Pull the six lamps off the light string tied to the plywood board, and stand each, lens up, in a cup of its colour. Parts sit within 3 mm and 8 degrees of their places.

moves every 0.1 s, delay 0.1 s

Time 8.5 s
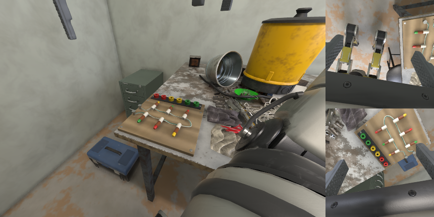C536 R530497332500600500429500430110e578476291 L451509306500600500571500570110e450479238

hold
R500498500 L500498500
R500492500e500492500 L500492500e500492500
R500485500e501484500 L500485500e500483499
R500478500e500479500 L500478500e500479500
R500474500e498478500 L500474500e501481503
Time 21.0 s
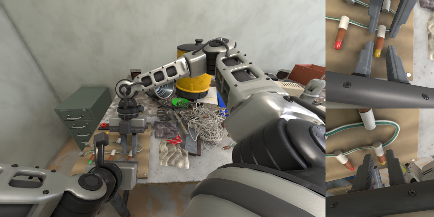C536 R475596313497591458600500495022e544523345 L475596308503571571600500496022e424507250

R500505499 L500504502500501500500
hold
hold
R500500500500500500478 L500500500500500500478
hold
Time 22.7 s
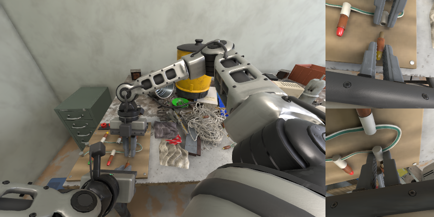C536 R475597314497591458600500495012e544524345 L474597302504571571600500495013e422508249

hold
hold
hold
R500500500500500500510 L500500500499497497500
R500499500500500500508 L500500500497494494500
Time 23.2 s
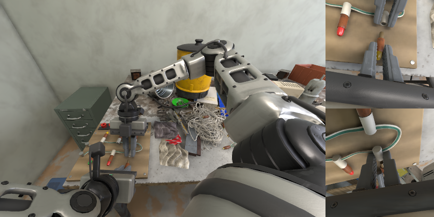C536 R475597314497591458600500495021e544524345 L474597302504571570600498497012e422508249

L500500500495489489500e495501497
R500497501 L500500500492483484500
R501492502 L500498500489477478500
R501487504 L500495501488473473500
R506482508 L499486502487471471500
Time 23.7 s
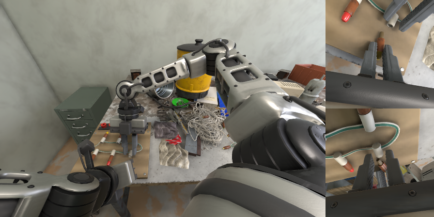C536 R475594314497591458600500495020e545523345 L474596302507580559588467534012e416511246

R513480513e517492497 L497477505486470471500
R519483516 L493469515486470470500
R523487518 L488467526486470470500
R526490519 L483473538486470470500
R527491520 L480481545486470470500
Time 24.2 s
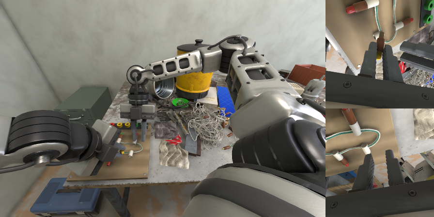C536 R486585323497591458600501495020e558522343 L469581313525586545527449582012e407513238

R526492520 L479491549486470470500
R525493519 L478499551486470470500
R522495516 L478506551486470471500
R517497513 L479511549487471472500
R511499508 L483513543489475476500
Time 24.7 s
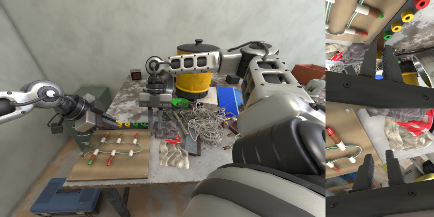C536 R498582333497591458600501495020e570525340 L457581340547577543455479587012e411533248

R506500504 L487514534491480482500
R502500502 L493513522494486488500
L498511512497491493500
L499506505499496497500
hold
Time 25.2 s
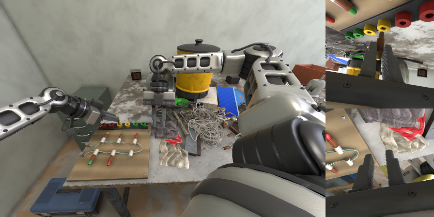C536 R500582334497591458600501495020e571526339 L453587351553570547433500574012e418542254

hold
hold
L501501500
L501503501
L501505501
L501505501
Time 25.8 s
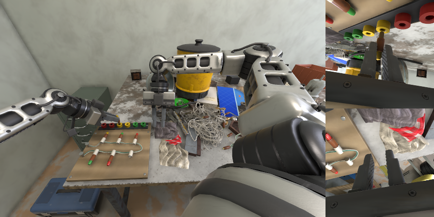C536 R500582334497591458600500495020e571526339 L454588352553570547433500575012e418543254

L501505500
L500506500
L500507500
L500506500
L500505500
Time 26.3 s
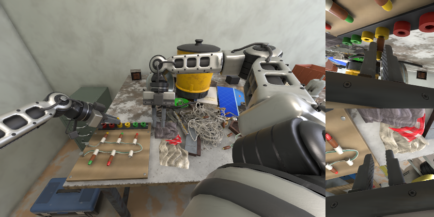C536 R500582334497591458600500495020e571526339 L454591352553571547433500575012e419544254

hold
hold
L500502500500500500510
L500502500500500500508
hold
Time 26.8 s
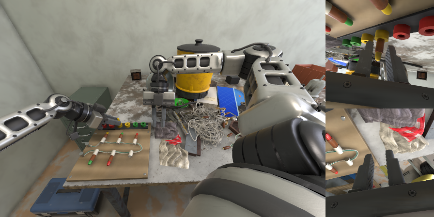C536 R500582334497591458600500495020e571526339 L454592352553570547433500575021e419545254

hold
L500499500
L499497499501502502500
L498494498502505505500
R499500499 L497488494505511511500
R497499499 L496483489507516516503
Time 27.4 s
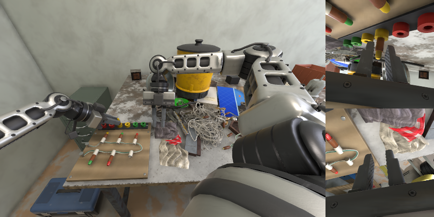C536 R500582334497591458600500495020e571526339 L453590351552572546438494578020e418542254

R492498497 L497481480510522522500
R487499495 L500483470512527526500
R480499493e481490505 L502487462513529528500e478468476
R475499491 L503491459514530529500e480466474
R472499490 L505495458514531530500e485469476
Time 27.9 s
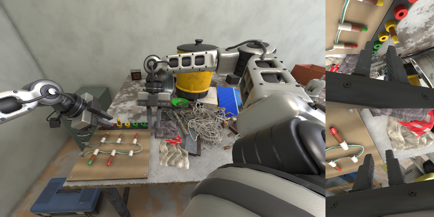C536 R492581331498591458600500495020e563522341 L453581336536583543491457590023e407526243

R470500489500500500500 L507498458513531530500
R469501489 L508501458513530530500
R469502489 L508503458513530529500
R469502489500500500500 L507507461513531529500
R469503489 L507511465513531530500
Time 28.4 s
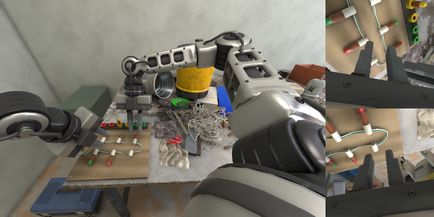C536 R476582325498591458600500495020e546519344 L456581313514584552565453560023e403512232

R470504489 L506514473513530529500
R472505490 L504514483513528528500
R477507492 L502511492512525524500
R483508494 L501507497509520519500
R489506496 L500503499506514513500e503496502
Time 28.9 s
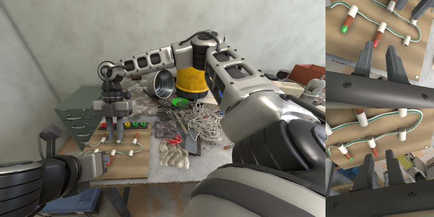C536 R461585320498591458600499495020e532519343 L458587302504574567599489507023e404511232

R494505498 L501501500504508508500
L501500501502504504500
R500502500
hold
hold
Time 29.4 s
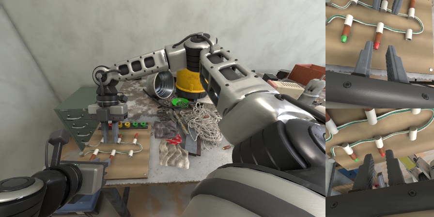C536 R459587319498591458600500495020e530520343 L458588302504571570600500495023e405510232

R501506497 L499505505
R501513493 L499511510
R500517491 L499514511
R500517491e495503500 L500514511
R500516493 L500514509501501500500
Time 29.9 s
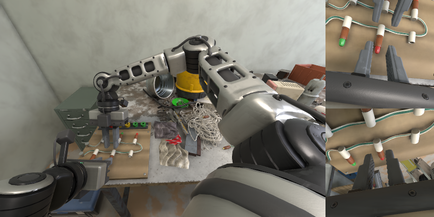C536 R459592316498591458600500495020e529522344 L458593306504571570600499496023e405515236

R500514496 L500512507
R500510498 L500508504
R500505499 L500505502
L500502501
hold
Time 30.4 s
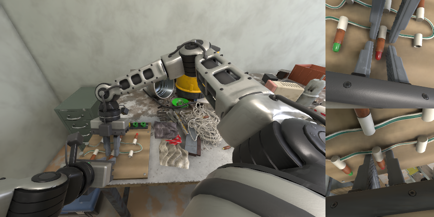C536 R459598314498591458600500495020e527524344 L458598309504570571600500495023e405519238

R500500500
R500500500500500500480 L500500500500500500478
hold
hold
hold
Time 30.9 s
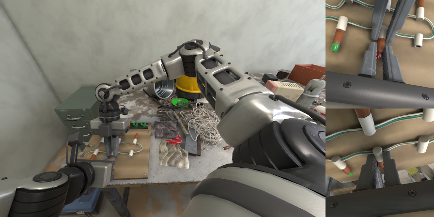C536 R459598314498591458600500495012e527524344 L458598309504570571600499495012e405519238

L499500498
L499500495
L499499491
R501500503 L499500488
R501500505 L499500486
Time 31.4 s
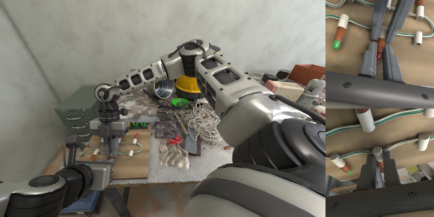C536 R459598313498590457600500495012e527524344 L458597307504570572600500494012e404520237

R501499506 L499500485
L500499491
L500500496
hold
hold
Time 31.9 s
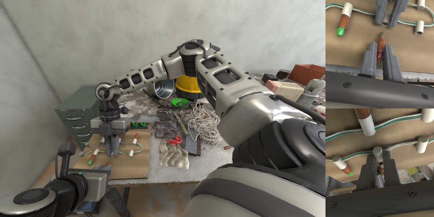C536 R459598315498591458600500495012e528523344 L458597303504570571600500495012e402519235

hold
hold
hold
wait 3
R500500500500500500510 L500500500499497498500
R500500500500500500508 L500500500497493494500
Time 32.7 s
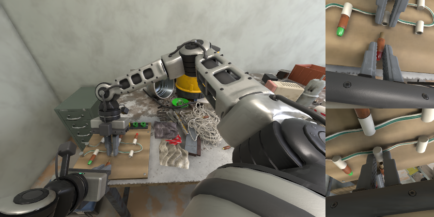C536 R459598315498591458600500495013e528523344 L458597303504571571600499495012e402520235

R500499500 L500500500495488488500
R500497500 L500499500494482482500
R500492502 L500498500492476477500
R501487504 L499495501489472472500e495505493
R505483508 L498487503488469469500
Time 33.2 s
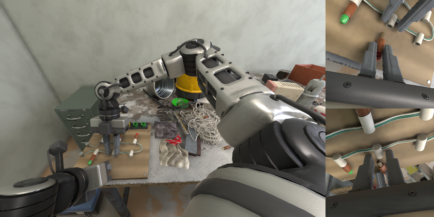C536 R459595315498591458600500495020e529522344 L458597303506578563590469530012e400523232

R511481511 L496478507489468468500
R517484515 L491473517489468469500
R521488518 L486472529488468468500
R524491519 L481477538488468468500
R525492518 L478484543488468468500
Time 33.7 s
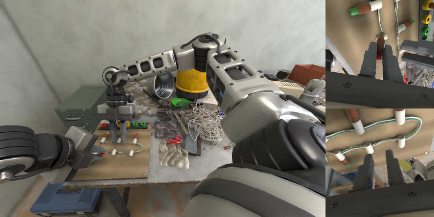C536 R467587323498591458600500495020e540520344 L453584313520583552526444579012e398524229

R524493518 L477490546489468468500
R523495518 L476495548489467468500
R520497515e517498498 L476501548489468469500
R516498512e513498498 L478506547489470471500
R510499508 L482510540491474475500
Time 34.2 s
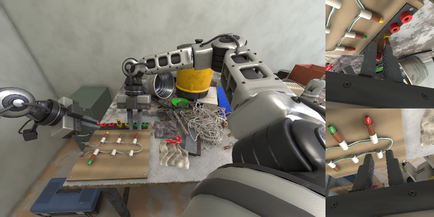C536 R480584332498591458600500495020e551520344 L440581338538577551447473580012e404537241

R505500504 L487513532493479480500
R502500501 L492513521495485487500
L497510511497491493500
L499506504499496497500
hold
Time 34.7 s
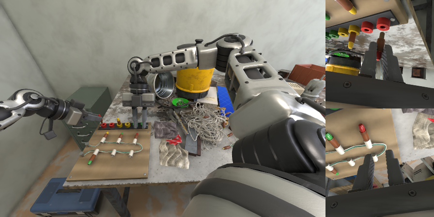C536 R482583334498591458600500495020e553520343 L435586351544571556421500562012e411544248

hold
hold
L501501500
L502502500
L503503500
L502504500
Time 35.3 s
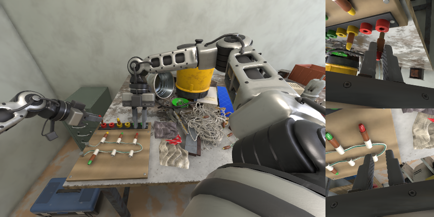C536 R482583334498591458600500495020e552520343 L435587351544571556421500562012e411544248

L501505500
L500505500
L499505500
L500506500
L500506500
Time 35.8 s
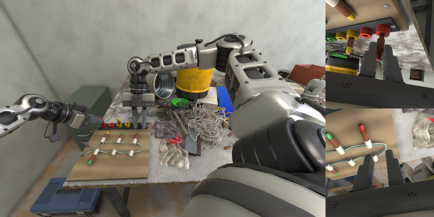C536 R482583334498591458600500495020e552520343 L436590351544571556421500562012e412546248

L500506500
L500504500
hold
hold
L500502500500499500510
L500502500500499500508
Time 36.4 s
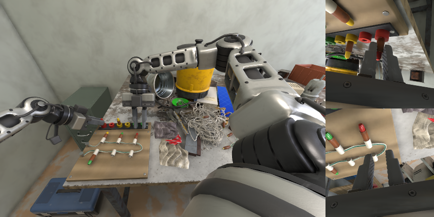C536 R482583334498591458600500495020e552520344 L436591351544570556421500562012e412547248

L500501500499500500500
hold
hold
hold
L500499500501501501500
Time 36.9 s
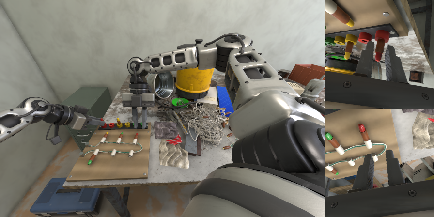C536 R482583334498591458600500495020e552520343 L436592351544571556421500561020e412547248

R498499500 L499496499502503503500
R496499499 L498493498503507506500
R492499497 L496487494505513512500
R487498495500501500500 L496480490507518518503
R483498493 L496477481509525524500
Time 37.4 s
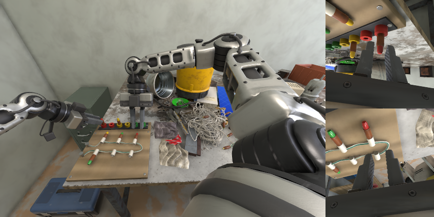C536 R478583332498591458600500494020e549520344 L434586348541574553436481574023e410542247

R480498493500501500500 L498478472511530529500
R476499492 L500483465513532531500
R475499491500501500500 L503490461513533531500
R474500491 L506497459512533531500e481481469
R474500491500502500500 L508502458512533532500e484482470
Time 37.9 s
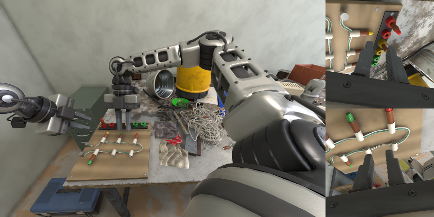C536 R465582328498591458600499493020e537519344 L435578329526582552510444583023e398531232

R475501490 L509507459512533532500e486486470
R475501491 L510510460512533531500e489490473
R474502491501501500500 L510512463512533531500e491494476
R474503491501502500500 L509513468512533531500e494495481
R477504491 L508513475512533531500
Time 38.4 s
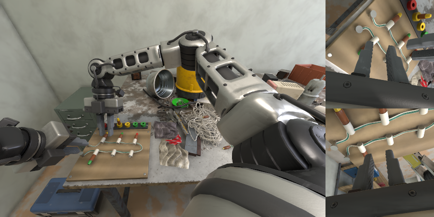C536 R451583323497591459600499490020e523519342 L440584309511579561583459538023e392526218

R480505493500501501500 L506512482511531529500
R484506495 L503509491510526524500
R489506496500501500500 L501506497508520519500
R493505498 L500503499505513513500
R497504499 L500500500503508508500
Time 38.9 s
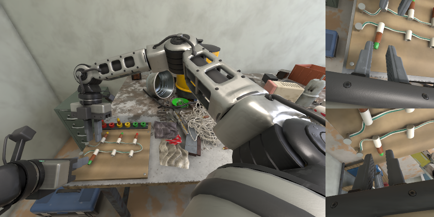C536 R443586320496591459599499489020e516520340 L442588303508571569600496492023e391526214

hold
R500501500 L500500500500501501500
hold
hold
R500507496 L501505505500499500500
R500513492 L501511510
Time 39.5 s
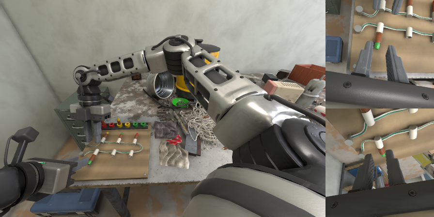C536 R443587320496591459599500489020e515521340 L442588304508571570599500489023e391526215

R500517490499499500500 L501515512501499499500
R499517491 L501515511501499500500
R499517493500499500500 L501514509500499500500
R500514496500499501500 L500512507
R500509497 L500508505
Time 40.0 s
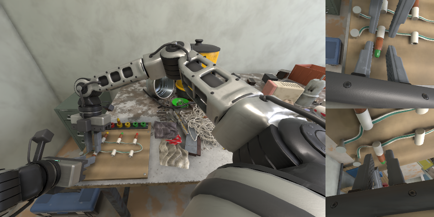C536 R443596315496591458600500490020e514525340 L442596309507571570600500491023e393533221

R500505499 L500505502
L500502501
hold
R500500500
R500500500500500500480 L500500500500500500478
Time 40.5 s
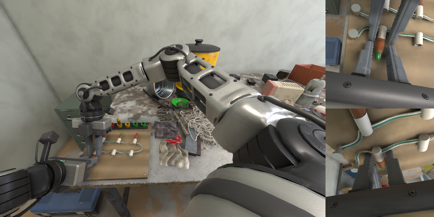C536 R443598315496591458600500490020e514526340 L442598310507571570600500491023e393534221

hold
hold
hold
L500500499
L500499496
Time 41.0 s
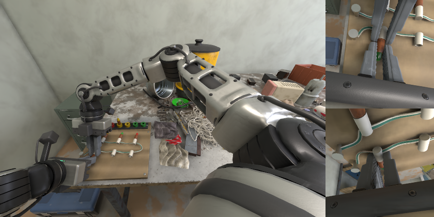C536 R443598315496591458600500490012e514526340 L442598310507571570600499491012e393534221

R500499501 L500499493
L499499490500500500500
L499500487
R501500507 L499501484
L499501483e498495491
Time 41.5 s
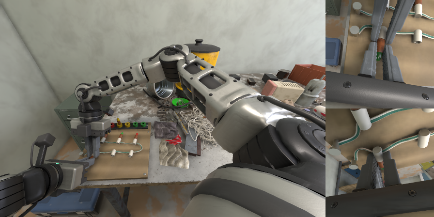C536 R442598313496590456600500491012e514526340 L442597308507569572600500491012e391535218

R500499503 L499498491
hold
hold
hold
hold
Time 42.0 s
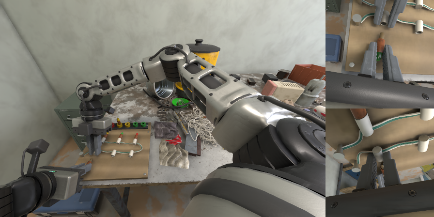C536 R443598315496591458600500490012e514526340 L442597304507571570600500491012e391533216

hold
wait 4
R500500500500500500510 L500500500499497497500
R500500500500500500508 L500500500498493494500
R500499500 L499500500495488488500
R500497501 L500500500493482482500
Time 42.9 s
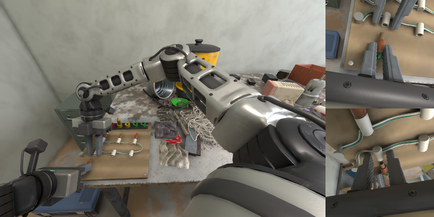C536 R443598315496591458600500490022e514526340 L442597304507573568599489501012e391534216

R500491502 L500499500491475476500
R502484504 L500498501489471471500
R513481507 L501493502487468469500
R527481510 L503487505487467468500
R540483512e541487508 L509481513488467468500e504499511
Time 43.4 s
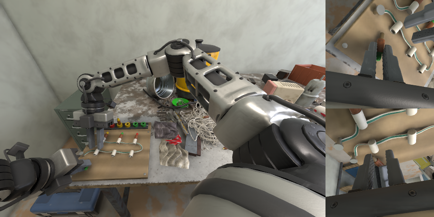C536 R449589318496591458600500490020e521522342 L442594305514581557564449557012e391538217

R549485513e548489507 L514479522488467468500e507498520
R554488514e553494505 L519480531487468468500e512502528
R555490514 L522483537487468468500e515505533
R555492513 L524486540488467468500
R556493513 L525489541488466468500
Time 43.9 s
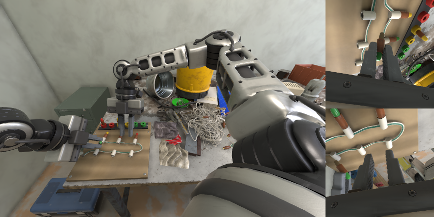C536 R477583325495591458600501490020e551519343 L453584322531581550483453586012e398539233

R556493514 L525493542488467468500
R556494513 L525496542489469470500
R554495512 L525499541491474475500
R550496512 L524502539493480481500
R542497510 L520506533496487488500
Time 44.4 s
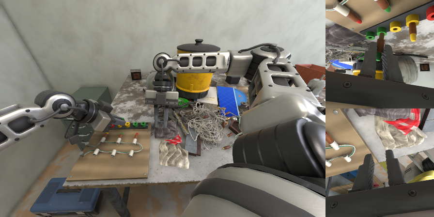C536 R507579332495590458600501490020e579529335 L466582345543572554426494567012e413545249

R532498508 L515509525498492493500
R522500506 L509509516
R513501503500500499500 L504508508
R506500501 L501504503
L500501501500500500500
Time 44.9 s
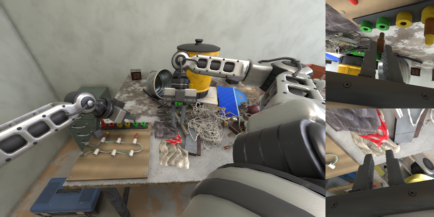C536 R518579334496590458600500490020e587534331 L471586352544570556421500562012e420548255

R500500501
hold
L500501499
L500503499
L500504499
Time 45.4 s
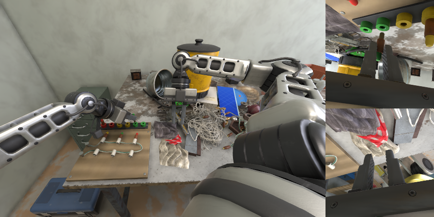C536 R518579335496591458600500490020e587534331 L471587352544570556421500562012e420548255

L500505499
L500506499
L500506500
L500506500
L500506500
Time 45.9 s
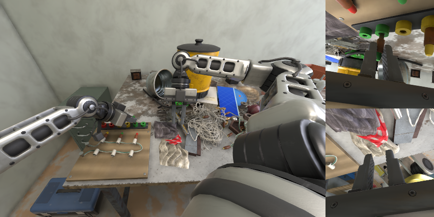C536 R518579335496591458600500490020e587534331 L472590352544570556421500562012e420550255

L500505500
L500505500
hold
hold
hold
L500501500500500500510
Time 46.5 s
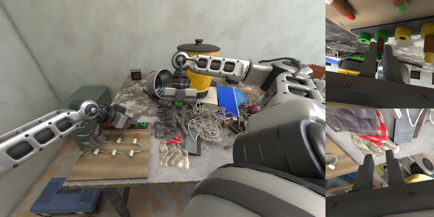C536 R518579335496591458600500490020e587534331 L472591352544570556421500562012e421551255

L500500500500500500508
hold
hold
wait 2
L499499500
L499498500
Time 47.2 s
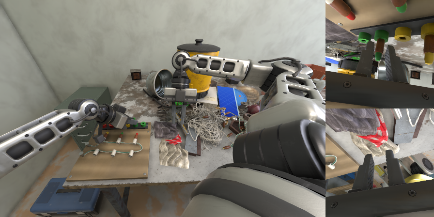C536 R518579335496591458600500490020e587534331 L472591352544570556421500562020e420551254

L499496499
R499500500499500500500 L498493497
R497500500 L497489495501502502500
R494500501499499500500 L497486493502506505500
R490500502499499500500 L498485490504511510503
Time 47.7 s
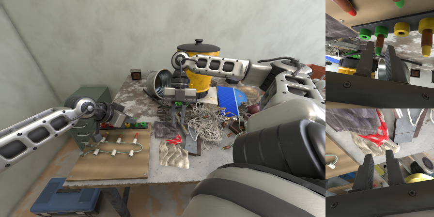C536 R517579335496590457600500490020e585533332 L470587351544571556423498564020e418548253

R486501502 L499485486506517515500
R482501502499500500500e484487509 L501487482507524521500
R478501503498500500500e481484510 L502490480509529526500
R476502504 L503495478510532528500
R475503503499499500500 L504498477511534529500
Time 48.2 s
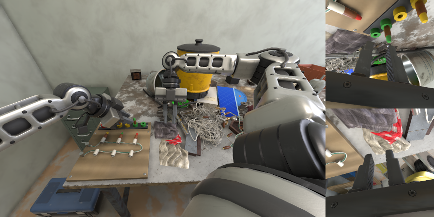C536 R507580336496589454600500491020e575526337 L470581341537579549463465586023e415539251

R474503503499499501500 L506500478511534529500
R474503504499500501500 L506503478511533529500
R474503504498500500500 L506506479511534529500
R474503503 L506508480510534529500
R475504503499500500500 L505509484510533529500
